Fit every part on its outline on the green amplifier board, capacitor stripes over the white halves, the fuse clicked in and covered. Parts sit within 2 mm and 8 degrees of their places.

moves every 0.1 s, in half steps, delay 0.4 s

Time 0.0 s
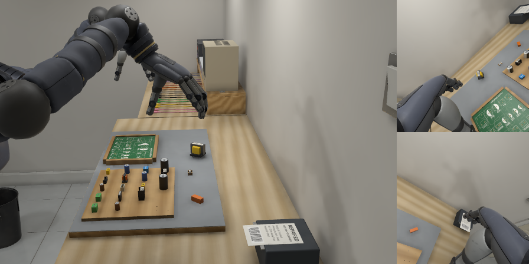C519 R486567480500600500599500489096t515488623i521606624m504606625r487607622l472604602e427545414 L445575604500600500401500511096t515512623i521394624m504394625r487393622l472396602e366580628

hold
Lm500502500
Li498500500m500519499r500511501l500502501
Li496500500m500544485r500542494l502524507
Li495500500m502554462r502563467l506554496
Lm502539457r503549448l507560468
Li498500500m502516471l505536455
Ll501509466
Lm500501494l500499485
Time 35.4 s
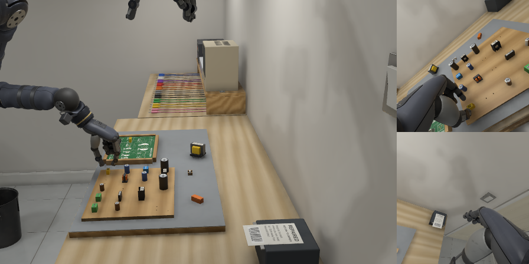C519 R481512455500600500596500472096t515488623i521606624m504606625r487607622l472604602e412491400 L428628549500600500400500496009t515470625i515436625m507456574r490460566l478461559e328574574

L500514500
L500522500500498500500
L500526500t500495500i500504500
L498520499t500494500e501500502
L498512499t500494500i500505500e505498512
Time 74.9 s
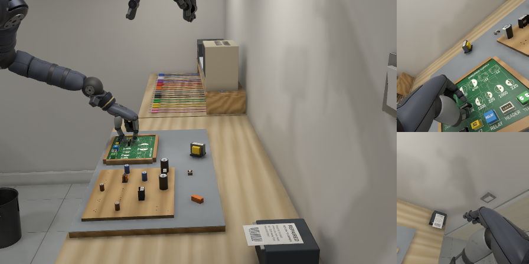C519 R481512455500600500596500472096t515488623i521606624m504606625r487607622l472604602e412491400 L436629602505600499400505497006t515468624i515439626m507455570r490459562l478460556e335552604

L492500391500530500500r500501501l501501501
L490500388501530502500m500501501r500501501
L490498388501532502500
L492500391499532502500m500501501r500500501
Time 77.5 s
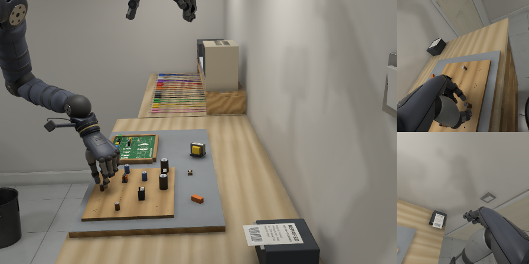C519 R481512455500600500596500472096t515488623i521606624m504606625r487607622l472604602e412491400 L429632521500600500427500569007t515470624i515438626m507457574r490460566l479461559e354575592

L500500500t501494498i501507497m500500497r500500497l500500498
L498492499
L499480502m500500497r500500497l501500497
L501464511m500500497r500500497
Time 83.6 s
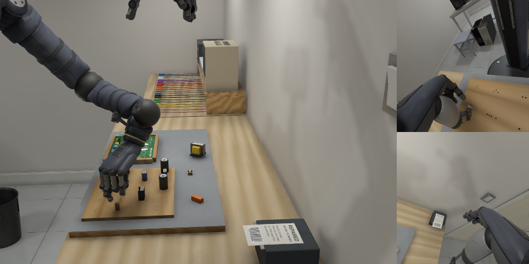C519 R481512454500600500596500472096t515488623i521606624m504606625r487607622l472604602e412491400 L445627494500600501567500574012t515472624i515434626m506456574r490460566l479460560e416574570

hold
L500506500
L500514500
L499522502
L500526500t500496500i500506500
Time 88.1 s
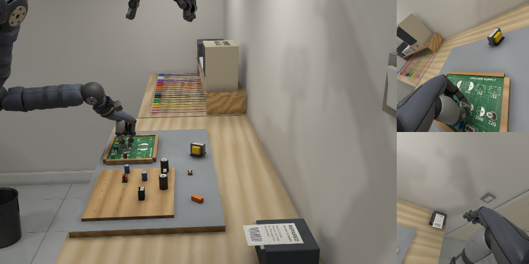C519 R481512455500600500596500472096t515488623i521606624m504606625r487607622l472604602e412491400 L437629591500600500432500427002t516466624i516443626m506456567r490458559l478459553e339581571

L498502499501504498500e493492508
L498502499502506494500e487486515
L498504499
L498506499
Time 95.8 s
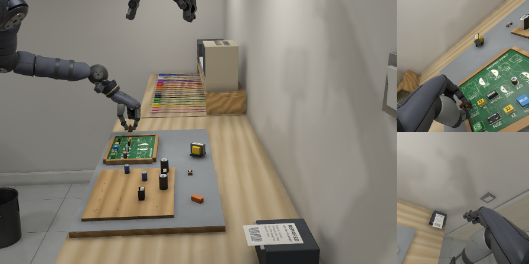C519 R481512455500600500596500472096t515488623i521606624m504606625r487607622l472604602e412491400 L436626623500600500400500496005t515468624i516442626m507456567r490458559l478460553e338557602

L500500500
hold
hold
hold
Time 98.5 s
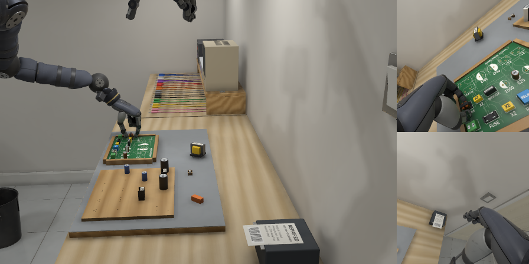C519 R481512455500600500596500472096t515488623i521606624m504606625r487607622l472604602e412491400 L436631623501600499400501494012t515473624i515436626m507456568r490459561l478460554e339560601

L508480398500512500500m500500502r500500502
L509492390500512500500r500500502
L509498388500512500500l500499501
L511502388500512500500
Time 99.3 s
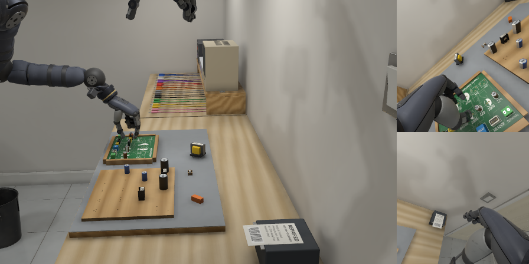C519 R481512455500600500596500472096t515488623i521606624m504606625r487607622l472604602e412491400 L439622588501600499400501507013t515473624i515433626m506457574r490460566l478461559e336565594

L508510398500512500500
L507510416500510500500e517536459
L504510439500508500500
L503508463
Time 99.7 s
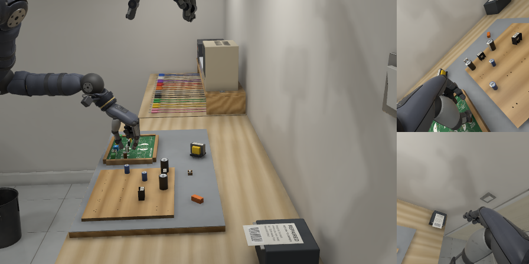C519 R481512455500600500596500472096t515488623i521606624m504606625r487607622l472604602e412491400 L441623564500600500401500516014t515473624i515433626m506457574r490460566l478461559e340573587

L501504484
hold
hold
hold
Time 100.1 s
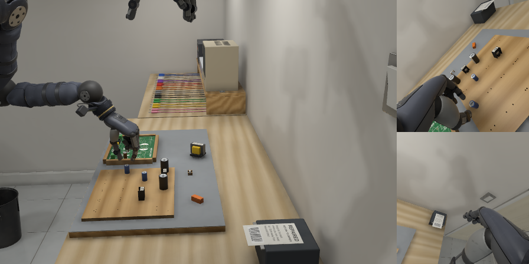C519 R481512455500600500596500472096t515488623i521606624m504606625r487607622l472604602e412491400 L443625550500600500402500522014t515473624i515433626m506457574r490460566l478461559e343579580

hold
L500508500500502500500
L500518500500504500500
L500526500
L500530500t500496500i500506499
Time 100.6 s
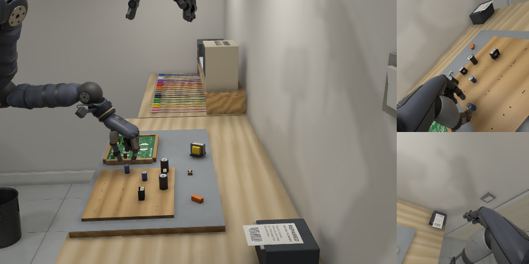C519 R481512455500600500596500472096t515488623i521606624m504606625r487607622l472604602e412491400 L443625550500600500402500522014t515473624i515433626m506457574r490460566l478461559e343580579

L498524499
L498514499t500496500i500506500
L500506500t500496500i500504500
Li500504500
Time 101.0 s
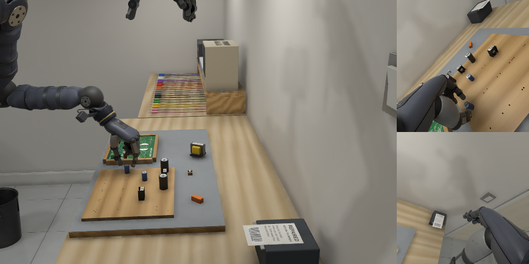C519 R481512455500600500596500472096t515488623i521606624m504606625r487607622l472604602e412491400 L443630550500600500403500523012t515473624i515434626m506457574r490460566l478461559e343580579

Lt500499500i500501500
L500498500t501497499i501504499m500500499
L500488500t501495498i501506498m500500497r500500497l500500498
L499474502t500494498i501507498l501500497
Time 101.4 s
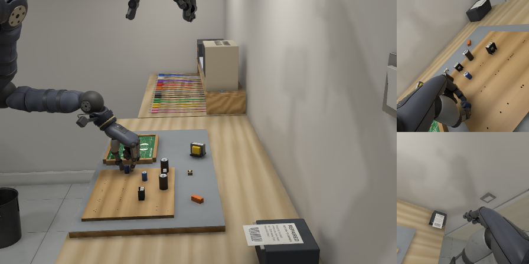C519 R481512455500600500596500472096t515488623i521606624m504606625r487607622l472604602e412491400 L443632550500600500403500523005t515468624i515440626m506457574r490460566l478461559e343580579

L499454510m500500497r500500497
L497440524m500500497r500500497l501499498
L493452556m500500497l500499498
L489476584t501495499m500500497r500499498
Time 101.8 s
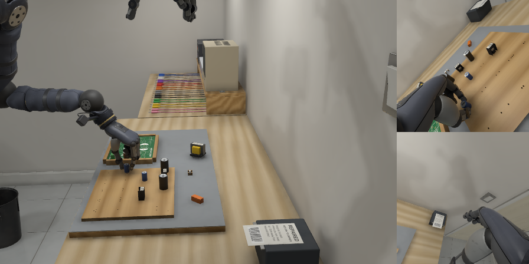C519 R481512455500600500596500472096t515488623i521606624m504606625r487607622l472604602e412491400 L443629550500600500403500523004t515468624i516441625m506457572r490460563l479461557e343579579

L487492603
L488498609
L487500611500498500500t501494499i501505499m500499499r499499499l500500499e480446544
L488500607e484450537
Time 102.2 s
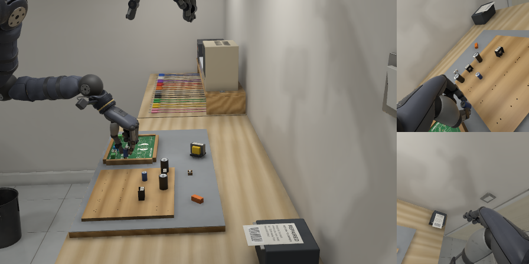C519 R481512455500600500596500472096t515488623i521606624m504606625r487607622l472604602e412491400 L441620561500600500403500523004t515468624i516441625m506456568r490460561l479460555e341573589

L490502595
L492508581
L493520556
L496528532
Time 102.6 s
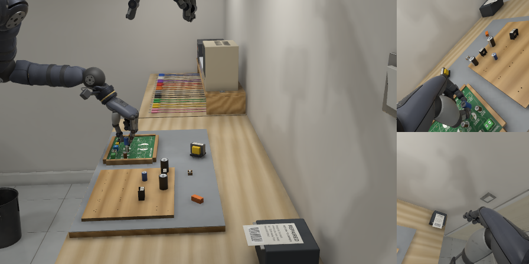C519 R481512455500600500596500472096t515488623i521606624m504606625r487607622l472604602e412491400 L438620585500600499403500523005t515468624i516441626m506456567r490459560l478460554e337560599

L498534512
L499532502
L499522498
L498512499
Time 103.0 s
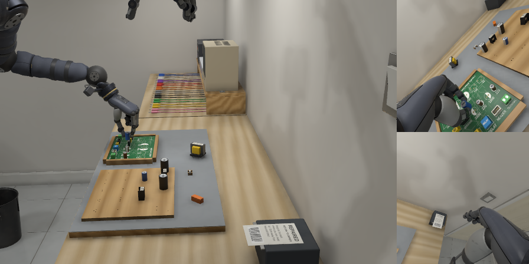C519 R481512455500600500596500472096t515488623i521606624m504606625r487607622l472604602e412491400 L437625598500600500403500523005t515468624i516441626m506455567r490459559l478460554e337556603

hold
hold
hold
L500502500497492497500
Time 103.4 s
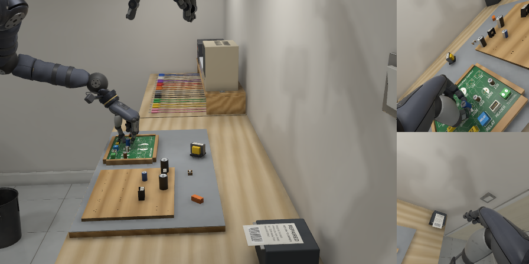C519 R481512455500600500596500472096t515488623i521606624m504606625r487607622l472604602e412491400 L437629598500600500403500523005t515468624i516441626m506455567r490459559l478460554e338558602

L499502502493486496500
L498504501
L500504500
L500506500
L500506500
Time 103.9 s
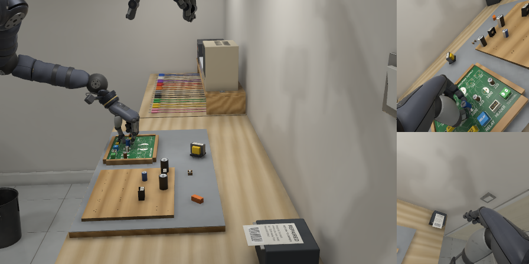C519 R481512455500600500596500472096t515488623i521606624m504606625r487607622l472604602e412491400 L437629598501600498402501519005t515468624i516441626m506455567r490459559l478460554e337559600

hold
hold
hold
L500504500501498498500t501497499i500503499
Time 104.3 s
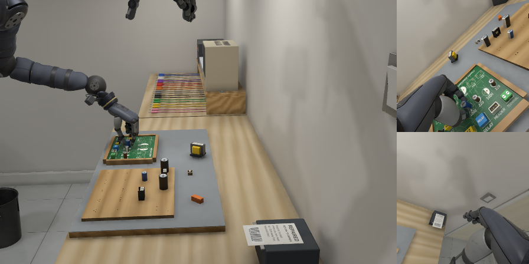C519 R481512455500600500596500472096t515488623i521606624m504606625r487607622l472604602e412491400 L437630598502600497401502517005t515468624i516441626m506455567r490459559l478460554e337559600

L500506500503500497500t500501500i500501500
L500504500503500497500t500501500i500498500
Lt500502500i500497500
Lt500503500i500496500
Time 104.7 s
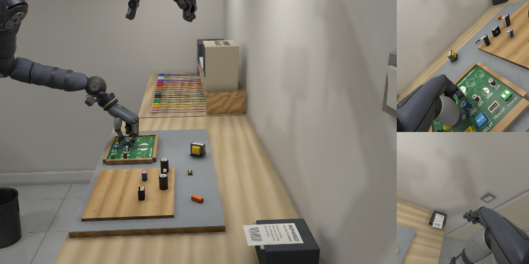C519 R481512455500600500596500472096t515488623i521606624m504606625r487607622l472604602e412491400 L437630598502600497401502517005t515468624i516441626m506455567r490459559l478460554e337560599

Lt500504500i500496500
L500494500t500501500i499496500m500500502r500500502l500500502
L499488498m500502504r500501504
L499476498m500501505r500501505
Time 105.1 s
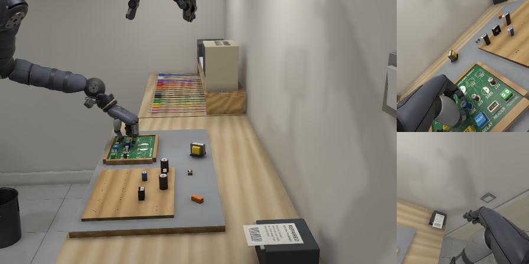C519 R481512455500600500596500472096t515488623i521606624m504606625r487607622l472604602e412491400 L437631598504600498401504516008t515470624i516439626m506455567r490459559l478460554e336560599

L502470492500496500500t500502500i500498499m500501504r500501503l500500502
L511476470499486502500t500502500r500500502
L518488443499476502500i500499500m500500502r500500502
L525496418501464502500l501500502
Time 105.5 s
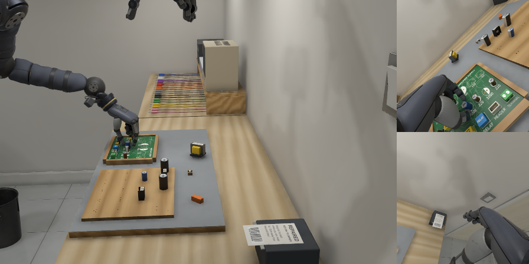C519 R481512455500600500596500472096t515488623i521606624m504606625r487607622l472604602e412491400 L437629598504600498401504516011t515472624i515434626m506457571r490460563l478460556e336559599

L533500399501454502500e520608366
L538498390502450501500e536598361
L538498388501450502500l500501501e548570391
L537498392501450502500e556550419
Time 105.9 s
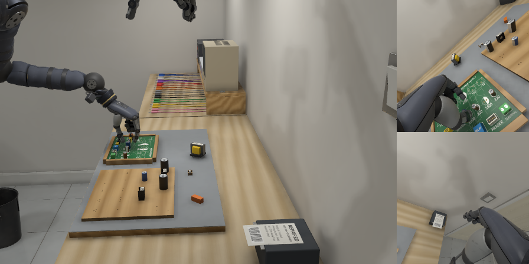C519 R481512455500600500596500472096t515488623i521606624m504606625r487607622l472604602e412491400 L439626590503600499400503503014t515474624i515433625m507457573r490460566l478460557e336570588

L538500397501450502500e567540433
L538500397499450502500l501500500e574534441
L535500400499452502500e582526450
L528498415502460501500e578518465
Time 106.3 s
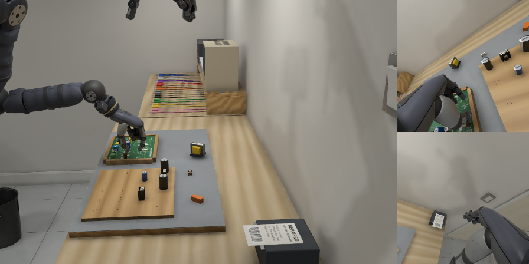C519 R481512454500600500596500472096t515488623i521606624m504606625r487607622l472604602e412491400 L447625566501600499406501467014t515474624i515433626m507457574r490460566l478460559e345587563

L522498434502470501500e565510478
L514500460500480500500e545504491
L505500483498490501500e525502501
L501500496e511500504
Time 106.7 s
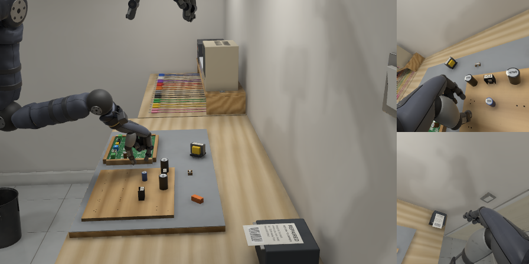C519 R481512455500600500596500472096t515488623i521606624m504606625r487607622l472604602e412491400 L455625544500600500423500436014t515474624i515433626m507457574r490460566l479461559e362592553

L500500500500500500500
hold
hold
L500508500e501500509
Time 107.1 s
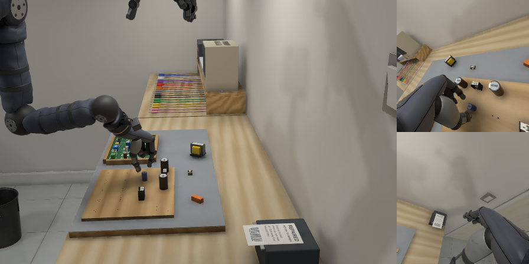C519 R481512455500600500596500472096t515488623i521606624m504606625r487607622l472604602e412491400 L458625536500600500432500427014t515474624i515433626m507457574r490460566l479461559e369593552

L500518500e505498518
L500526500e508496528
L500528500t500496500i500505500e511494533
L500522500t500495500e510496528
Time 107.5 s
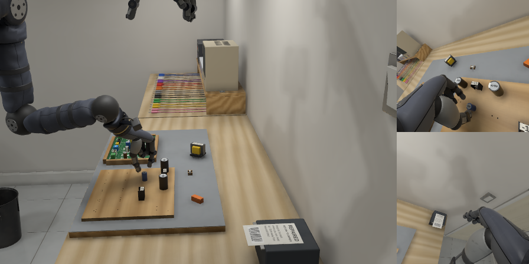C519 R481512455500600500596500472096t515488623i521606624m504606625r487607622l472604602e412491400 L458625536500600500432500427014t515474624i515433626m507457574r490460566l479461559e369593552

L500516500i500506500e509496519
Lt500496500i500506500
Lt500496500i500506500
Lt500498500
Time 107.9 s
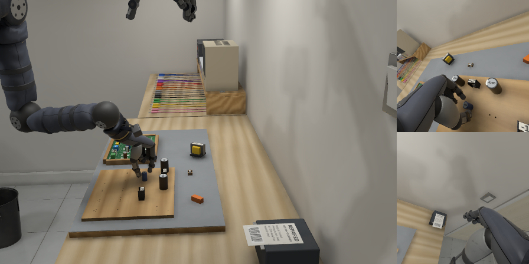C519 R481512455500600500596500472096t515488623i521606624m504606625r487607622l472604602e412491400 L458631536500600500432500427011t515472624i515435626m507457574r490460566l479461559e371592558

L500498500t500496499i501505498r500500499
L500488500500502500500t500494498i501506497m500500497r500500497l500500497
L499474502500506500500t501492498i501507498
L495454511500518500500m500500497r500500497
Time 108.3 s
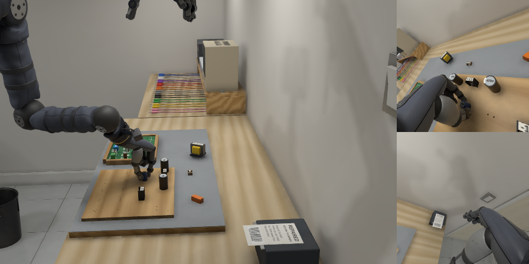C519 R481512455500600500596500472096t515488623i521606624m504606625r487607622l472604602e412491400 L458632536500600500432500427005t515468625i515440626m507457574r490460566l479461559e371592560

L490440520500534500500i501508498m500500497r500500497l500500498
L487452529500552500500m500500497l500499498
L485476535500564500500e479452615
L484492537500568500500m500499498r500499498l500499498
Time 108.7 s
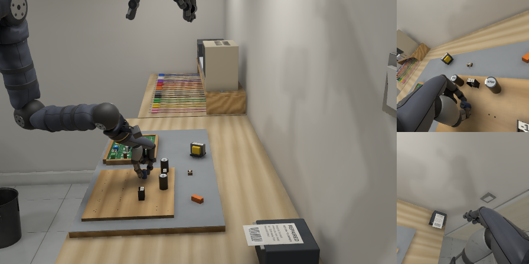C519 R481512455500600500596500472096t515488623i521606624m504606625r487607622l472604602e412491400 L458628536500600500429500429004t515468624i516441626m507457571r490460564l479460557e371591562

L484498537499570502500
L484500537498570501500
L485498535498570499500
L484500537498568499500
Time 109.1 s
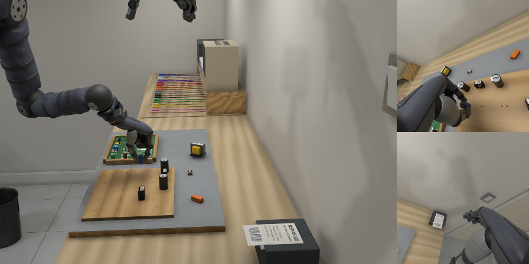C519 R481512455500600500596500472096t515488623i521606624m504606625r487607622l472604602e412491400 L455620543500600501407500463004t515468624i516441626m507457568r490460561l478460555e366582585

L484500537500568500500e540362596
L484500537500568500500
L485500535498566499500
L490498526498550501500
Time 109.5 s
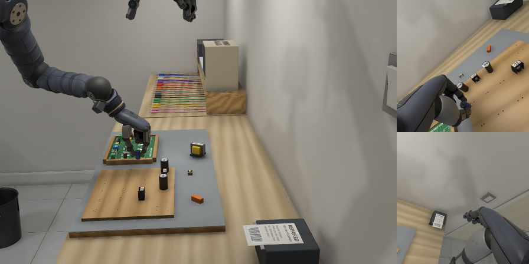C519 R481512455500600500596500472096t515488623i521606624m504606625r487607622l472604602e412491400 L451620551500600500401500514004t515468625i516441626m507456567r490459559l478459553e366560609

L495498515499532502500e562420510
L495498509500522500500e542452500
L494498513500520500500e538452499
L494500513500522500500e537462497
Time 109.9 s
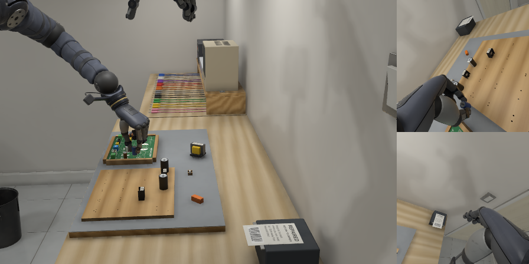C519 R481512455500600500596500472096t515488623i521606624m504606625r487607622l472604602e412491400 L448620559500600500420500559004t515468625i516441626m507456567r490459559l478459553e382528622

L495500511500522500500e515482498
L495502511500524500500e498498501
L494500513500526500500
L493498515500528500500
